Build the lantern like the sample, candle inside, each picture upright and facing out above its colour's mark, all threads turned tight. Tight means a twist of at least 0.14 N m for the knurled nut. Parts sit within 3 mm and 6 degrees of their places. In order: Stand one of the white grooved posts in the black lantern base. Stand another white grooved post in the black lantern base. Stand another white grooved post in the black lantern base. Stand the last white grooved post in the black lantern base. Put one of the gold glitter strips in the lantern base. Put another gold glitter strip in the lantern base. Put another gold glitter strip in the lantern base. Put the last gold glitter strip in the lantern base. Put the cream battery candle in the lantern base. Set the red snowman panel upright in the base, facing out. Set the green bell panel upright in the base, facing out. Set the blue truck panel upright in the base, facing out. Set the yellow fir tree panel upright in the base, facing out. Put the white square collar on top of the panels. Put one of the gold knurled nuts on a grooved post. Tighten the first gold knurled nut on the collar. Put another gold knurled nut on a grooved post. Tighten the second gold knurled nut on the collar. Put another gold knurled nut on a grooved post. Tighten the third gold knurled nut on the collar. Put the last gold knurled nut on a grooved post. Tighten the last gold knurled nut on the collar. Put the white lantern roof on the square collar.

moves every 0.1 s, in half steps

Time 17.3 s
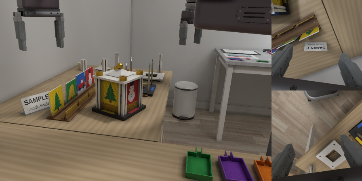C518 R558532510500600500426500432094e574407501 L436527419501600500427501432094e484420415

R503498500500500500460 L503498500
R497502512500496500460
R488506530500490500460
R479514553500484500484
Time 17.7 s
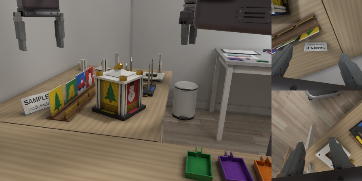C518 R556533514501600500430500429039e574409502 L436527419501600500427501432094e484420415

R468518572501476502500
R462522584501472502500
R460522588500472500500
R462522590500472500500
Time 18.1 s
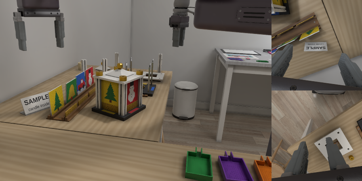C518 R549538529501600499443500418038e571416512 L436527419501600500427501432094e484420415

R460522591501470502500
R460522591501470502500
R460522588503470500500
R462520587503472500500
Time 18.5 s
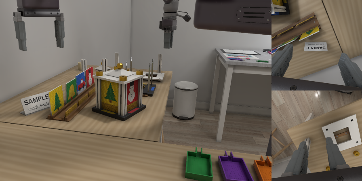C518 R539543550501600499464499407038e569427522 L436527419501600500427501432094e484420415

R462520584503472503500
R471516567503478503500
R481512546501484502500
R492504525
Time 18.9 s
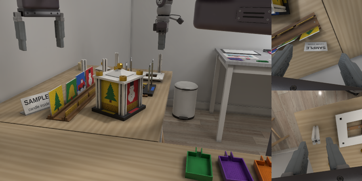C518 R533547563500600499478499403038e567438528 L436527419501600500427501432094e484420415

R498500510
hold
hold
hold
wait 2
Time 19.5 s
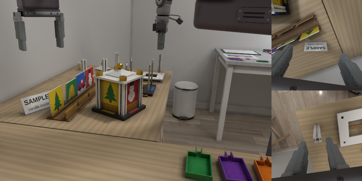C518 R533547563500600499478500403038e567439528 L436527419501600500427501432094e484420415

R504496499
hold
hold
hold
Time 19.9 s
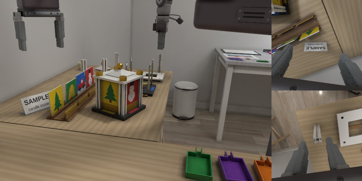C518 R533547563500600500478500403038e567439528 L436527419501600500427501432094e484420415

R503514497
R503530497500498500500
R503540497
R503542497
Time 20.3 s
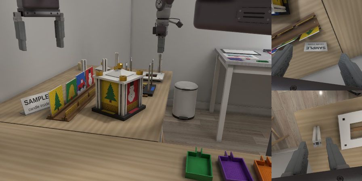C518 R533552563500600499478499402038e566443529 L436527419501600500427501432094e484420415

R502534499501500502500
R503520500
R504508499
hold
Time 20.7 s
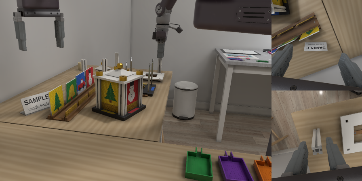C518 R533557563500600500478500402038e566447530 L436527419501600500427501432094e484420415

hold
hold
R503498500500500500462
hold
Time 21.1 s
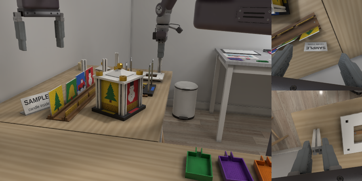C518 R534557563500600500478500402017e566447530 L436527419501600500427501432094e484420415

hold
hold
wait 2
R501476494
R499452483
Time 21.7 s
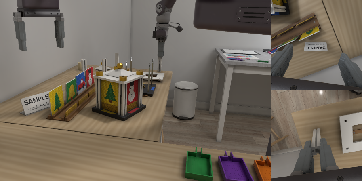C518 R533554562500600500478500402018e566446529 L436527419501600500427501432094e484420415

R492440452
R487444420
R482448401500498500500
R481452397
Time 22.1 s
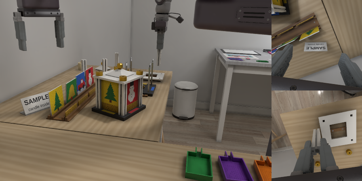C518 R530543546499600501479501402018e564432520 L436527419501600500427501432094e484420415

R481454397497498500500
R484454397
R483454399497498500500
R483452399
